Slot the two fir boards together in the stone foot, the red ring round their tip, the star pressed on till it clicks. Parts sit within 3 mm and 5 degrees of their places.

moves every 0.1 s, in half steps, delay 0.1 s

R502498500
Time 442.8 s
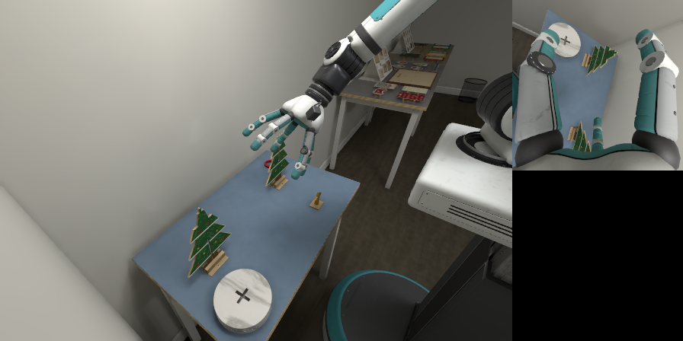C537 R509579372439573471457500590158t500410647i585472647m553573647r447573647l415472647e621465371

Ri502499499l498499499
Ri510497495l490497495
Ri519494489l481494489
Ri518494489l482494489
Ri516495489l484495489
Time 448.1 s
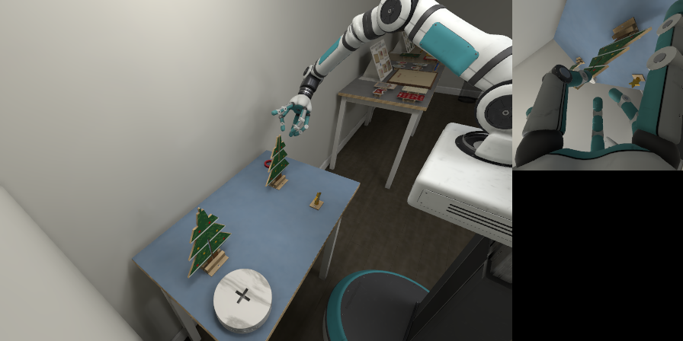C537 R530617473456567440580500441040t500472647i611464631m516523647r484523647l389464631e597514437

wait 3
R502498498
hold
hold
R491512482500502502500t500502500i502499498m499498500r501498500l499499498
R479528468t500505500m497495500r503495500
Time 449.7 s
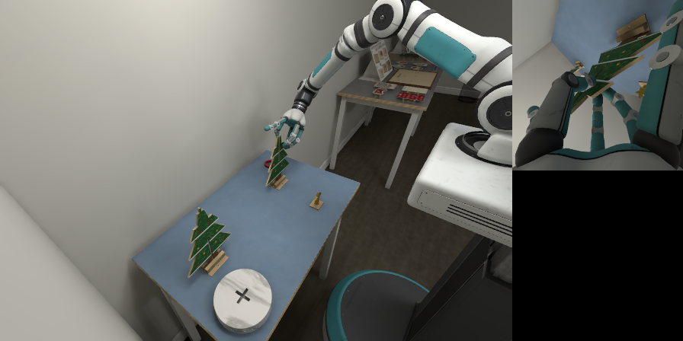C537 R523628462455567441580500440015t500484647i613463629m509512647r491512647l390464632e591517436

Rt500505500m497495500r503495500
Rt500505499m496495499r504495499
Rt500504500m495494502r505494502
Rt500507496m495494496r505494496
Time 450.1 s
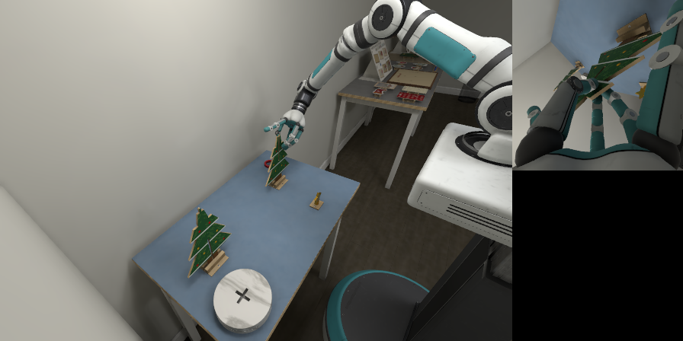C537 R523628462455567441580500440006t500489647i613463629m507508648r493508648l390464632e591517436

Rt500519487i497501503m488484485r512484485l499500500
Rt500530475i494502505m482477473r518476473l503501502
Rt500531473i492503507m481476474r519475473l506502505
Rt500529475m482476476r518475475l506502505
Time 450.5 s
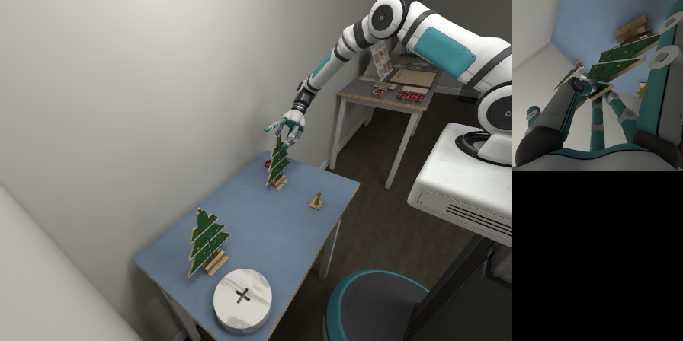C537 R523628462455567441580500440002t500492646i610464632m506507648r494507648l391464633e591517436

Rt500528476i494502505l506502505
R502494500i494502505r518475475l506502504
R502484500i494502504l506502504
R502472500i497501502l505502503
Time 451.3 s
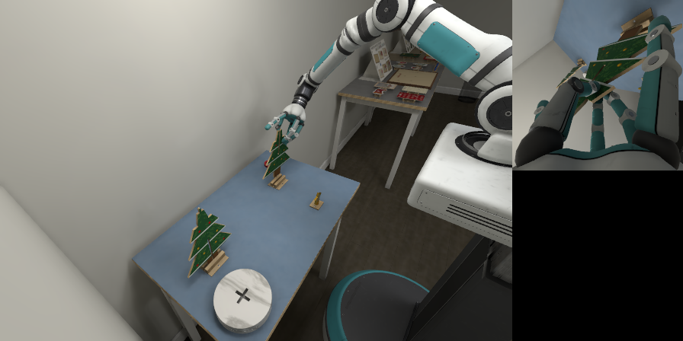C537 R523621462455567441580500440002t500493644i598468641m506508647r495508647l405469642e592512434

hold
Rr518473474
R499496496r519473473l502501501
R493490472496500499500
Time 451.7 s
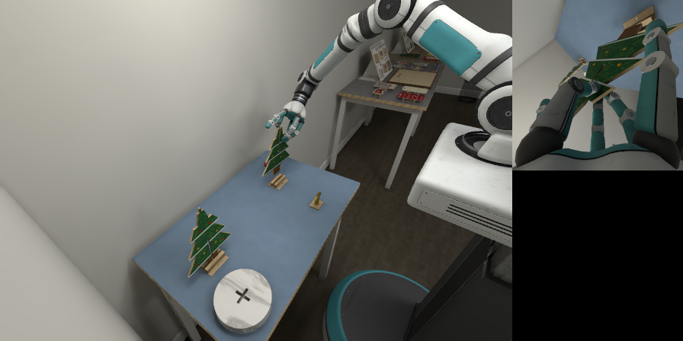C537 R523619462455567441580500440002t500493644i596469642m506508647r495508647l408470644e593511433

R484486444494498497500
R476488420493496495500
R472494406493494495500
R471498399492494497500
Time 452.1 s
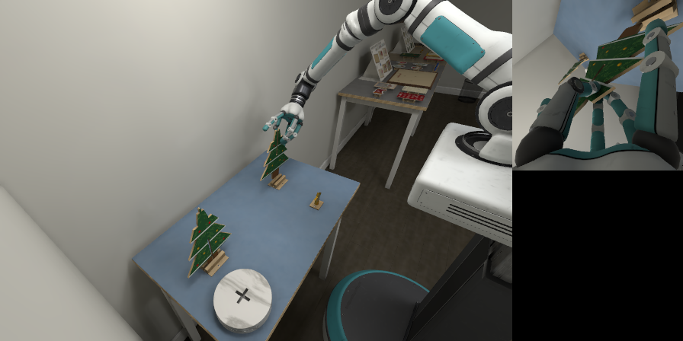C537 R519617452457566438581496441002t500493644i596469642m506508647r495508647l409471645e590508429

R472500397494494497500t500526478m483476478r520473471l502500500
R474498398494492497500
R474496398496492497500
R476496398496494497500
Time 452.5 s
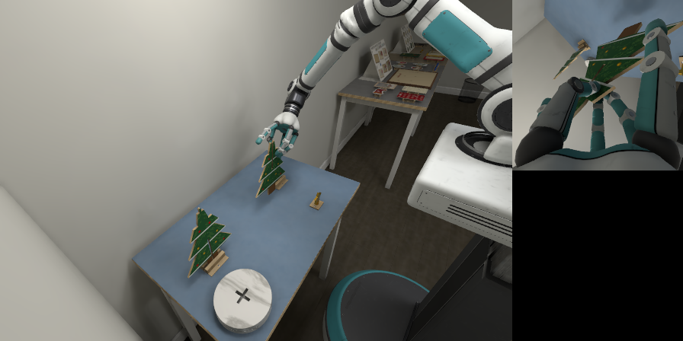C537 R513618430462564433583491445002t500493644i596469642m506508647r495508647l411471645e584503421

R476496398496494497500
R475494400498494498500
R473494400500494500500t500526479m483477479r520472470
R473492400500494500500
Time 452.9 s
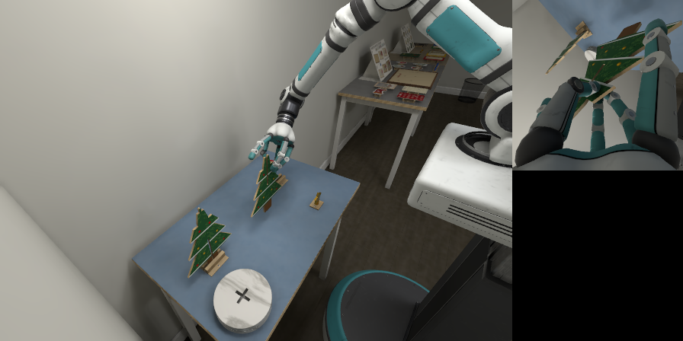C537 R507617408467564430585489449002t500493644i596469642m506508647r495508647l412471645e579499411

R475492400500494500500
R475490400
R473492400500496502500
R473492400m483477480r521472469
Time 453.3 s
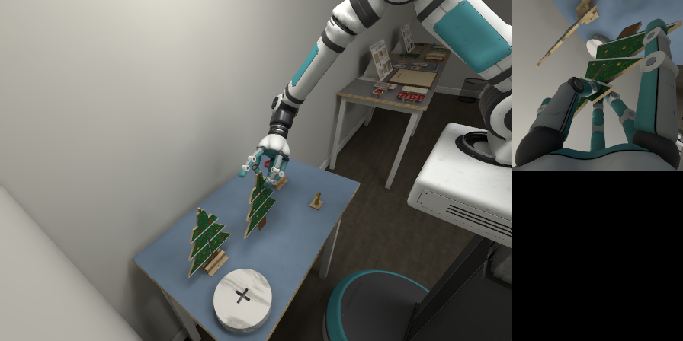C537 R501616386470564430587489453002t500493644i596469642m506508647r495508647l412471645e575495400

R473490400500498502500
R473490400500498502500
R473492400499498504500
R475492400t501525480r521471468
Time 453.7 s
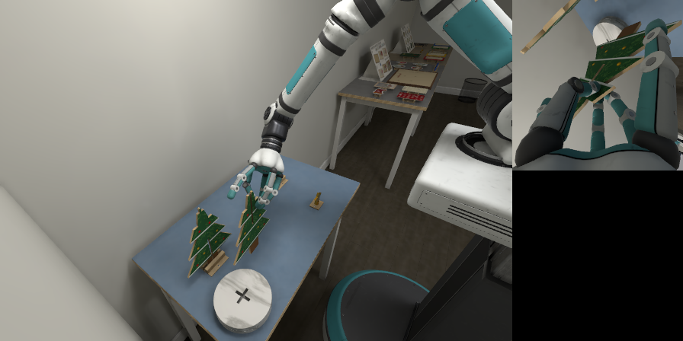C537 R495615364471564429588489455002t500493644i596469642m506508648r496508647l412471645e572494389

R475494400
R477500404t501525480m483478481
R481508415498502502500
R490520445t501525480r522471467
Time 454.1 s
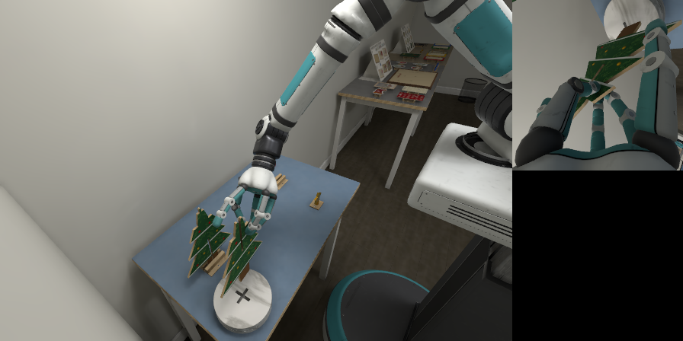C537 R489615343471564429589490455002t500493644i596469642m506508648r496508647l412471645e569494378

R496530475
R501522496
R504508501500500502500
Rt501525480m483479481r522470466
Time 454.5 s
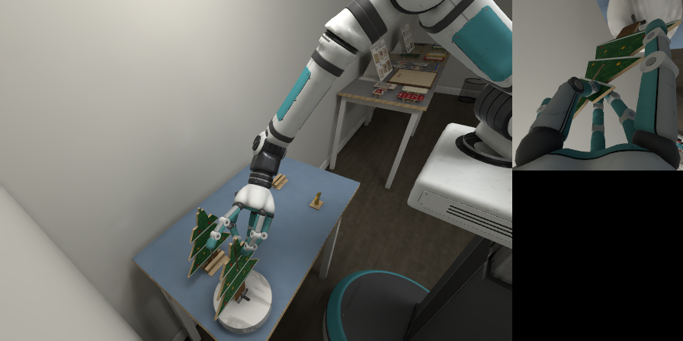C537 R487620335470563429588490454002t500493644i596469642m506508648r496508647l411471645e565497374

hold
hold
hold
Rt501525481m484479482r522470465
R504496503t501525480r522470464
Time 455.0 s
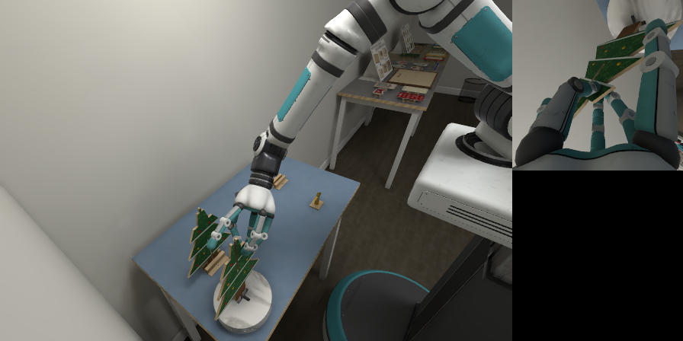C537 R487620335470563429589491454002t500493644i596469642m506508648r496508647l411471645e565497374

Rt501525480
Rt501525480m484480482r522470464
Rt501525480
Rt502525480m483480483
R504498499500502498500t502525480
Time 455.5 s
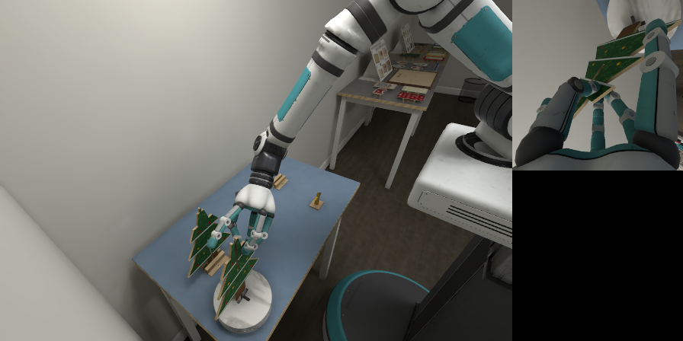C537 R487620335470563429589491454002t500493644i596469642m507508648r496508647l411471645e565497374

R505502497501502496500t502525480
R505502497501502496500t502525481
Rt502525480r522469463
Rt502525481m484481483
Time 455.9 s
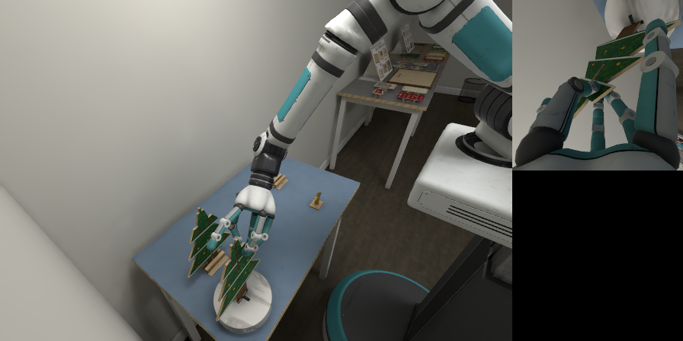C537 R487621335470564429588489453002t500493644i596469642m507508648r496508647l411471645e565497374

Rt502525481
Rt502525480
R504498499t502525480r523469462
R504502499500498498500t502525480
R504504501t502525481
R504504501t502525481
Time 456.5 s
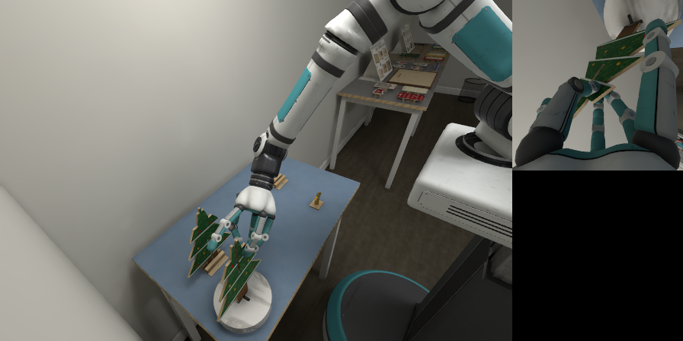C537 R487621335471565429588488453002t500493644i596469642m507508648r496508647l411471645e565498374

R504504501t502525481m484482484
Rt502525480r523469461
Rt502525480
Rt502525481
Rt502525481
R502500498t503525481
R502494498t503525481
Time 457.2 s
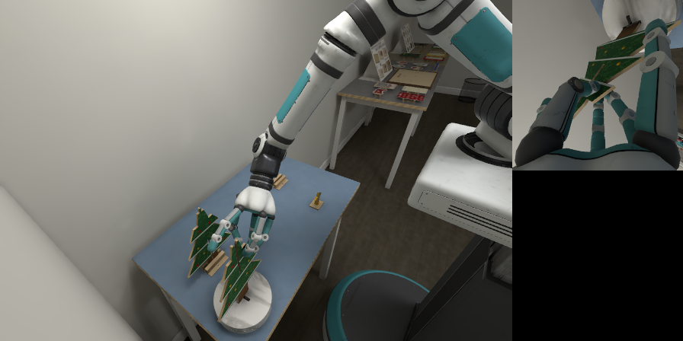C537 R488622335471564429588488454002t500493644i596469642m507508648r496508646l411471645e565498374

R504492499t503525480r523468460
Rt503525480
Rt503525481
R502496500t503525481m483483485
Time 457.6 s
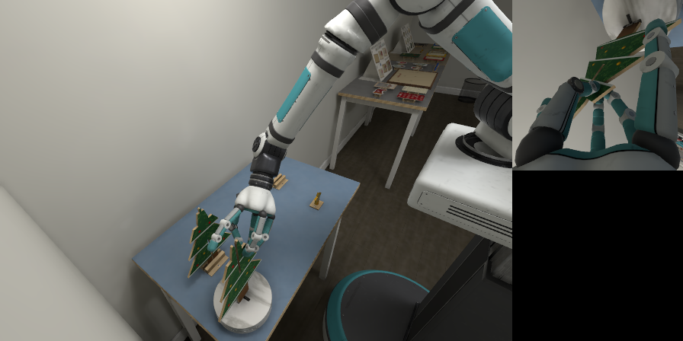C537 R488621335472565429588488454002t500493645i596469642m507508648r497508646l411471645e565497374

Rt503525481
Rt503525481
R502498500500504502500t502523483m480474474r520469466
R502502502t502523483
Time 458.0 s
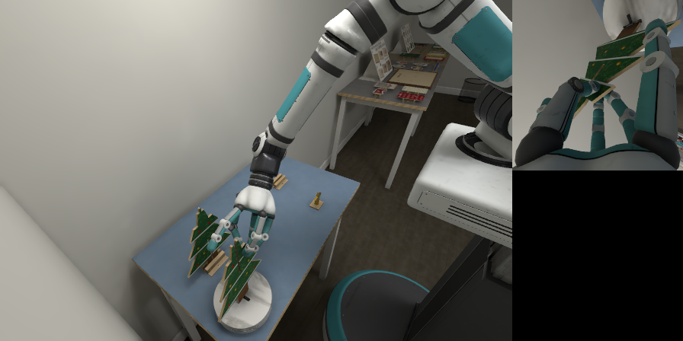C537 R487621335471565429588488454002t500493645i596469642m507508648r497508646l411471645e565497374

R504504501t503524482m479476475r521469464
R502504500t503524482
Rt503524482
Rt503524482m480476476
Rt503524482
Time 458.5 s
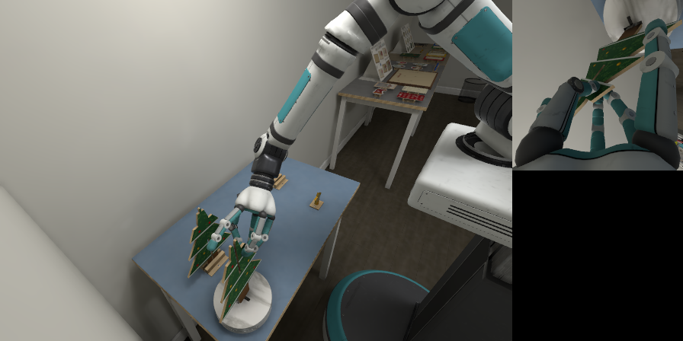C537 R487621335470564430587489452001t500492645i596469642m506507647r496507646l411471645e565498374

Rt503524482
R504500499t503524482r521469464
R504494499t503524482
R502492500t503524482
R502492500t503524482
Rt503524482
Rt503524482
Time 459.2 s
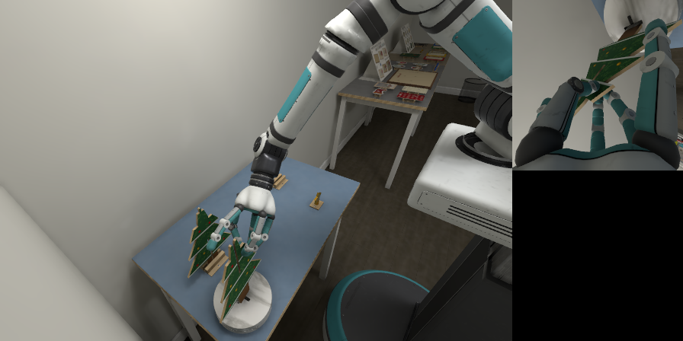C537 R487621335470564430587489452001t500492645i596469642m506507647r496507646l411471645e565497374

Rt503524482
Rt503524482
R504498501500502502500t503524482r520469463
R504498499499504504500t503524482m480476475
R506498499501504504500t503524482
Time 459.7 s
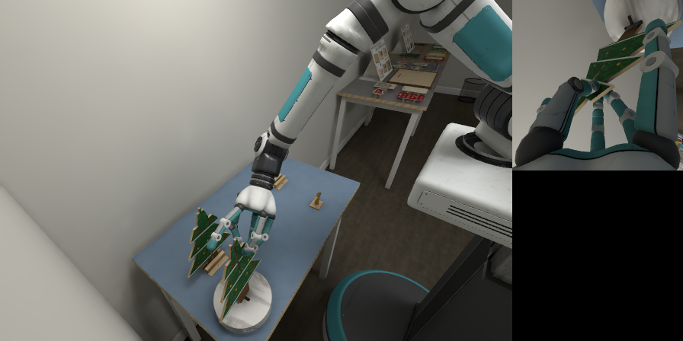C537 R487621335469564430587489451001t500492645i596469642m506507647r496507646l411471645e566497374

R506498499501504504500t503524482r520469464
Rt503525481m480477476
R504502501500502502500t503525481
R502506500t503526481
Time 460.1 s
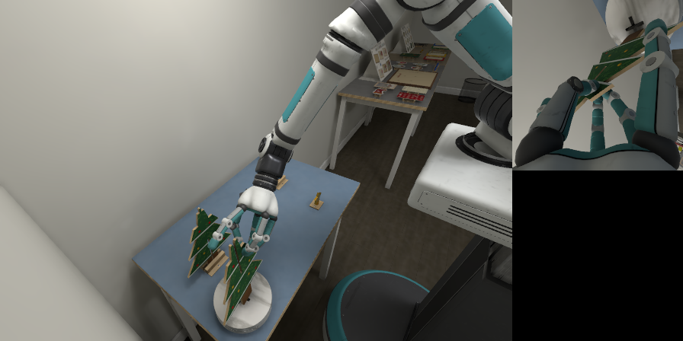C537 R488621335466564431586491449001t500491645i596469642m506506647r496506645l411471645e566496373

R502506500t503526481
Rt503525482
R504502499t503525482m481477477r520469465
Rt503526481
Rt503526480
R502498498t503526480r519470465
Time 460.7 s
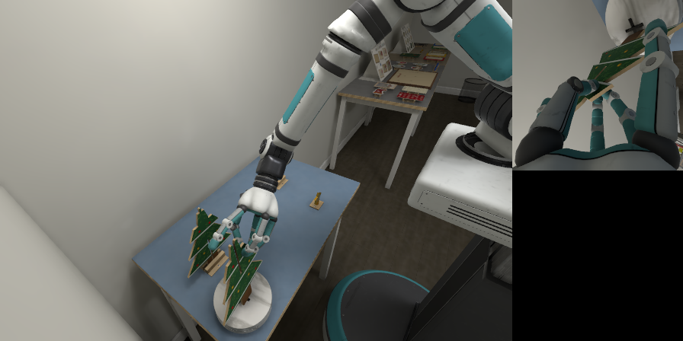C537 R488622335465563431586492449001t500491646i596469642m506506646r496506645l411471645e566497373

R502494498t503526480
R504490501t503526480
R504492501t503527480
Rt503527480
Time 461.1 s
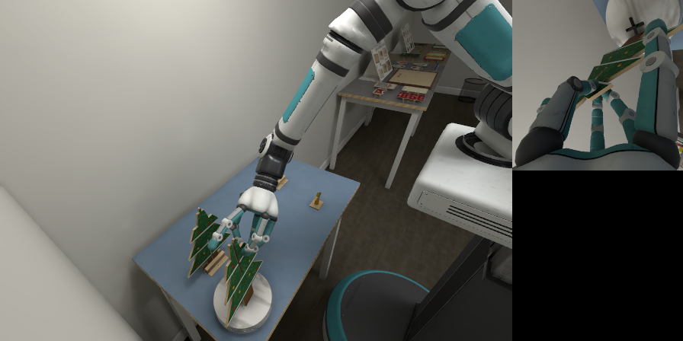C537 R488621335465564431586492449001t500490646i596469642m506506646r496505645l411471645e566496373

Rt503527480r519470466
Rt503527479
R504496501501504504500t503527479m482478478
R504492499506508509500t503527479
R507492497508512512500t503527479
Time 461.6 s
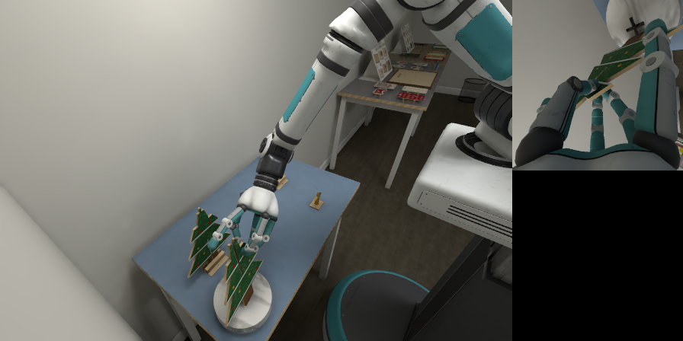C537 R488621335464564432585493448001t500490646i596469642m506506646r496505645l411471645e567496373

R507492495508514514500t503527479
R507498497506510511500t503528479r518470466
Rt503528479
Rt503527480
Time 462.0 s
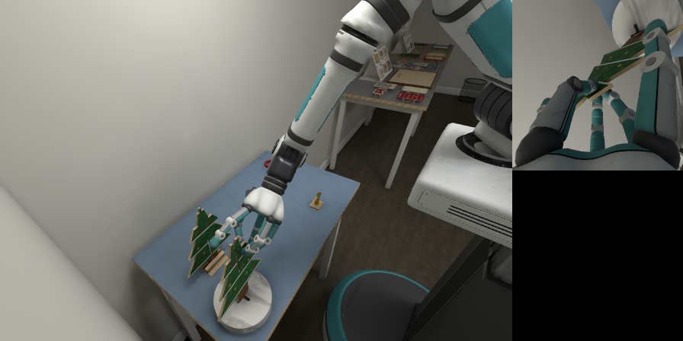C537 R488620334453564439581503441001t500490646i596469642m506506646r496505645l411471645e570492370

Rt503527480
R504496501t503528479
R504498501t503528479r518470467
R504504501t503528479
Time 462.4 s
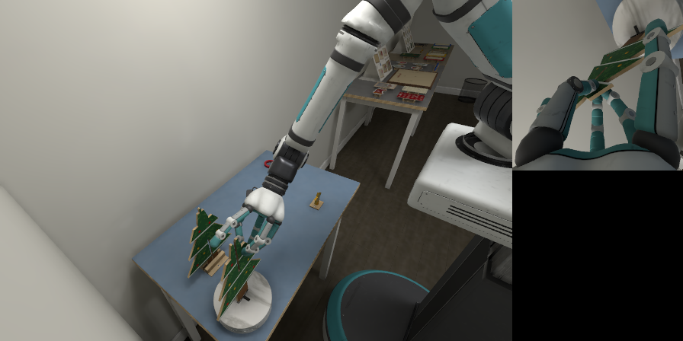C537 R488620335453564439581504441001t500490646i596469642m506506646r496505645l411471645e570492370

R504508501t503527479
R502508500t503527479
R502504500t503528479m483478478
R504502501t502527479
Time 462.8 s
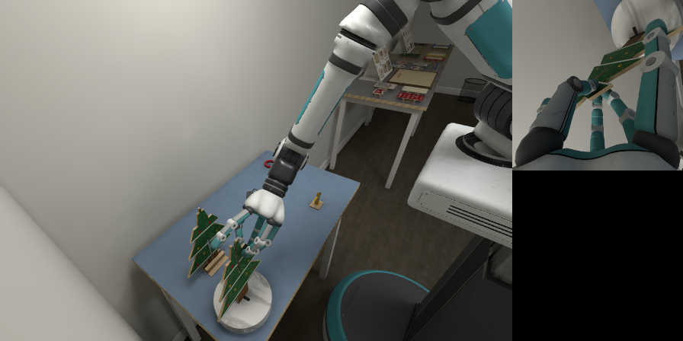C537 R488622335452563439581504441001t500490646i596469642m506506646r495505645l411471645e569493370

Rt502528479r518470467
Rt502528479
Rt502528479
R504498499t502528479
R504492499t502528479
R504490499t502528479m484478479
R502492500t502528479r517470468
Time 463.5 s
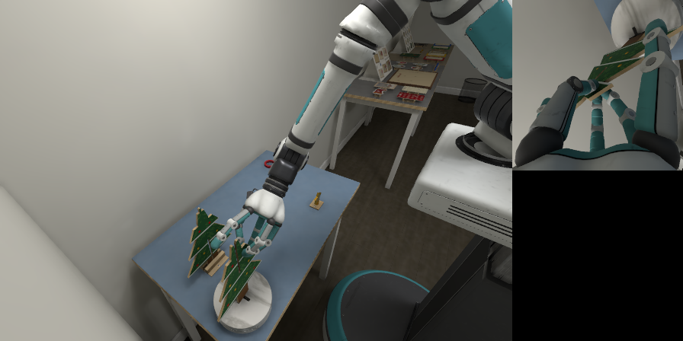C537 R488621335453564439581504441001t500490646i596469642m506505646r495505645l411471645e569493370

Rt502528479
Rt502528479
Rt502528479
R504498501502502502500t502528479
Rt502528478
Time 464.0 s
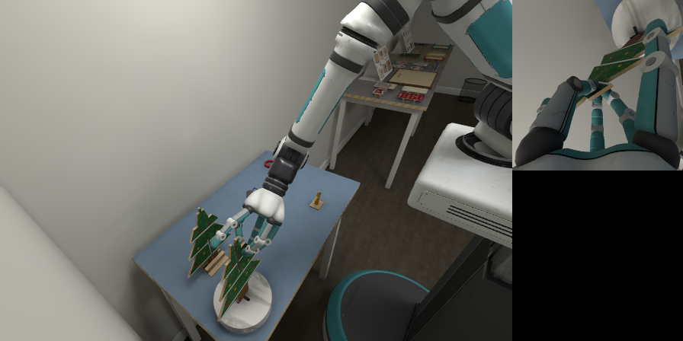C537 R488621335453564439581503441001t500490646i596469642m506505646r495505645l411471645e569493370

R504502499502500502500t502528478
R504506499t502528478
R504506501t502528478
R502502500t502528478
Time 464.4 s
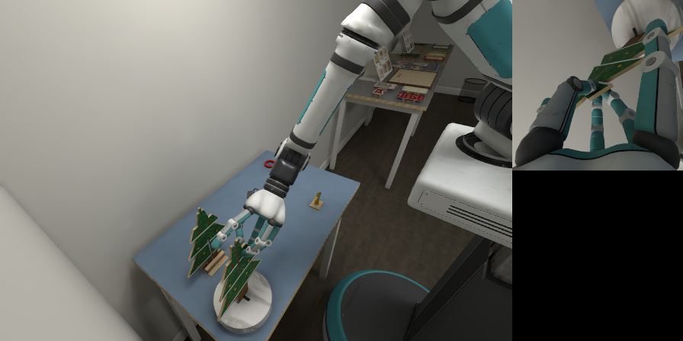C537 R488622335451564440580505440001t500490646i596469642m506505646r495505645l411471645e569493370

Rt502528478
Rt502528478
Rt502529478r516470468
R504500501t502529478
R504508501500500502500t502529478m485478480
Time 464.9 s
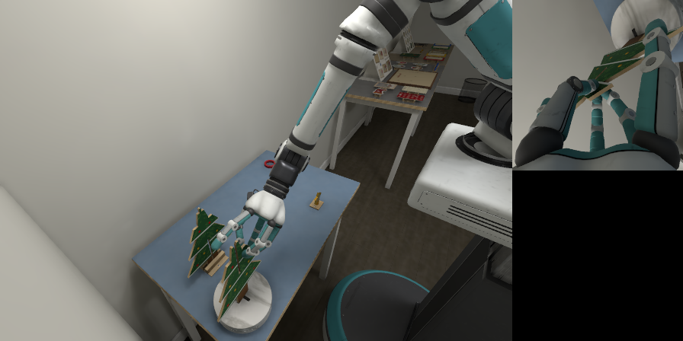C537 R488622335451564440580505440001t500490646i596469642m506505646r495505645l411471645e569493370

R502514498500498502500t502529478r516470469
R502516498t502529478
R502512500t502529478
Rt502529478
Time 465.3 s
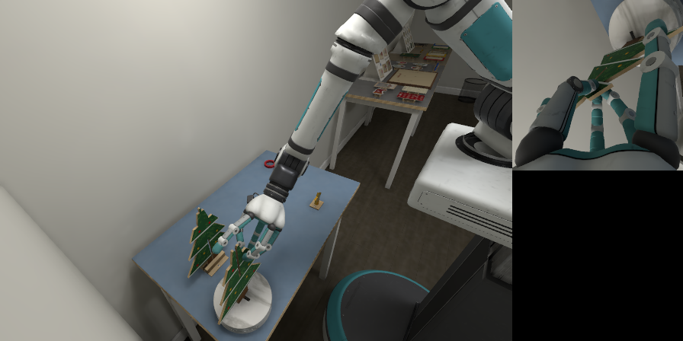C537 R488626334452563440581506441001t500490646i596469642m506505646r495505645l411471645e567495370

Rt502529478
Rt502529478
Rt502529478
Rt501516490m492488491r509483486
R504500499t500501500m500499500r500499500
Rt500499500m500501500r500501500
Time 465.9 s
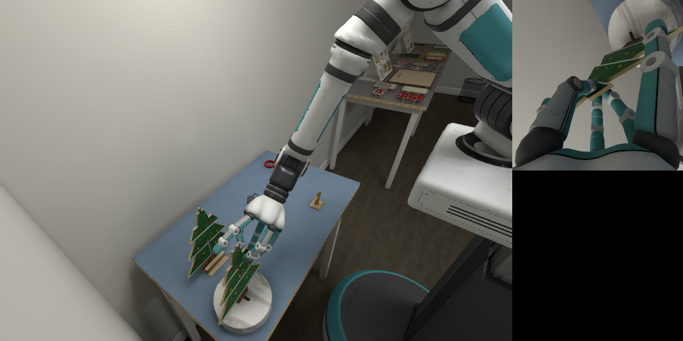C537 R488626335451563440581506441002t500489646i596469642m506506646r495505645l411471645e566496370

Rm500500499
R502500500t500500499m500500499r500500499
Rt500500499i501500499m500501499r500501499l498500499
Rt500496499i503499498m503504500r498504500l496499498
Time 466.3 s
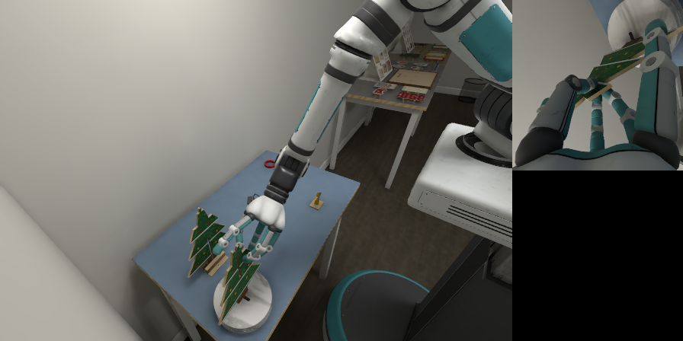C537 R488627334451563440581506441006t500487647i596469642m508507647r493507646l411471645e566496370

Rt500491499i510497493m504508500r495508500l486496493
Rt500488500i511496492m506510500r493510501l486495492
Rt500489500i509497493m506511500r493511501l487496492
R510486510i508497493m506509500r494509501l489496491
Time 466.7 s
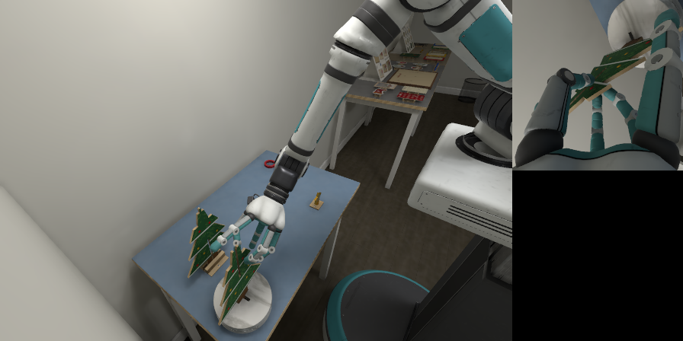C537 R488627334451563440581506441025t500477646i605466636m512515646r488515646l398467638e566496370

R526466527l491497493
R530452548i504499496l494498495
R525450563500502502500
R503464576498504502500l499500499
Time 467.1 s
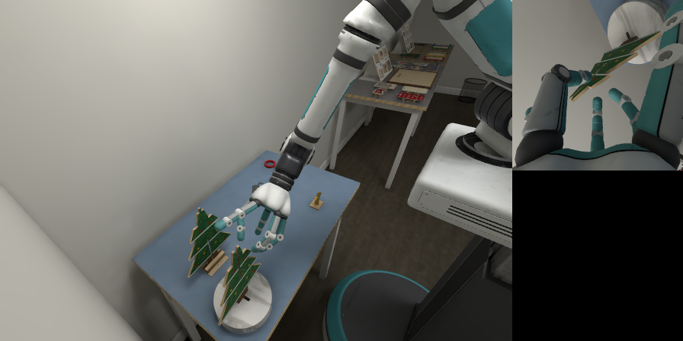C537 R493620342451563440580506441039t500472646i611464630m517522646r484522646l388463630e571491373

R471486582496504499500
R450502584494502499500
R446506588490498500500l498499498
R451502591487496502500l497499497
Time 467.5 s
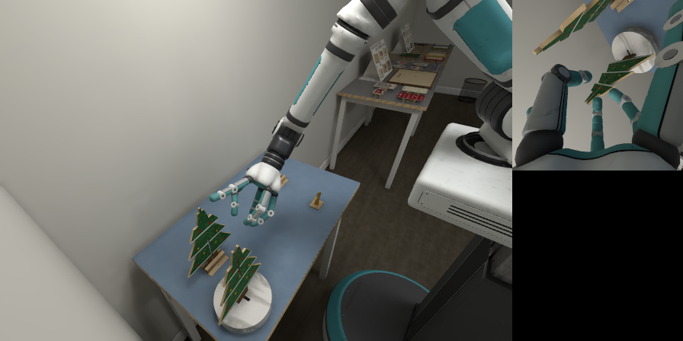C537 R486617359450561438579504439040t500472646i612464629m517522646r483522647l389464631e571492382

R455500591489498502500
R460502576491500503500l499500499
R462508550l499500499
R473508528498502502500
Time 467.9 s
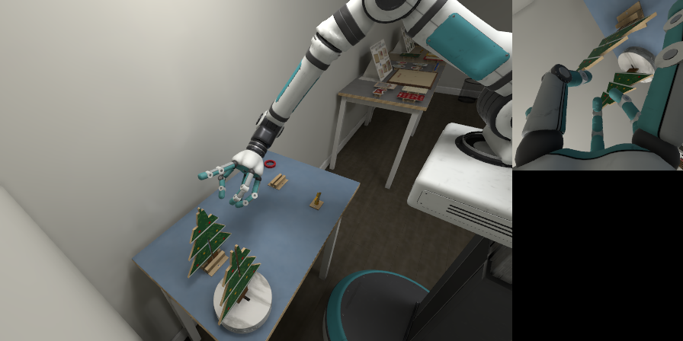C537 R476618376450555433580500440040t500472646i612464629m517522646r483522647l389464630e566502394

Rl498499498
R502498502
hold
Rl499500499
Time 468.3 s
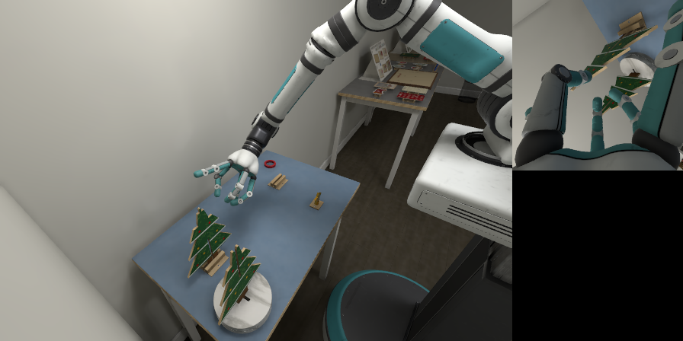C537 R473619379450555433580500440040t500472646i612464629m517522646r483522647l388463630e565506396

R494504491t500502500m498498500r502497500
R480516474t500504500m497497500r503496500
R473526460r503496500
R473528460t500504501m497497501r503496500
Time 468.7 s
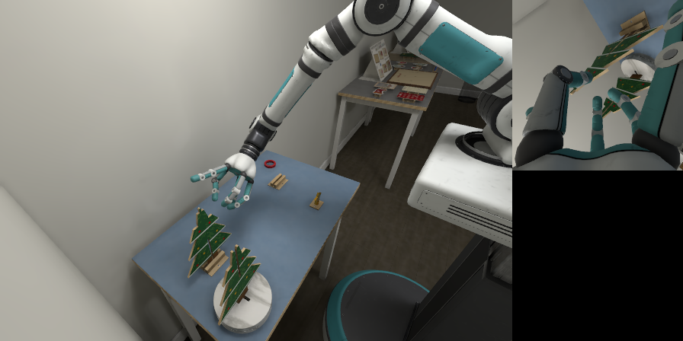C537 R470622375450555433580500440034t500475646i612464629m515521646r485520647l389464631e563508395

R478524465500500502500t500504501m498497501r503496500
R484518475t500504500m497496500r503496500
R489514480t500506500m497495500r503496500
R490510486t500506500m497495500r503496500
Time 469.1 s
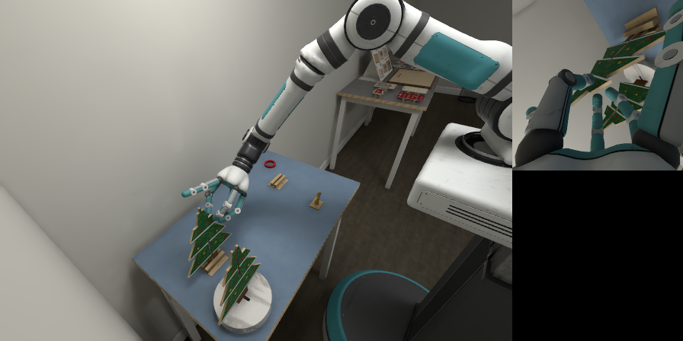C537 R465627368450554433580500440024t500480647i612464629m512517647r489515647l389464631e559513391

R496506491500500500500t500505500m497495500r504496500
Rt500506500m496495500r504496500
R502498498t500506500m496495500r504495500
Rt500506499m496495499r503495499
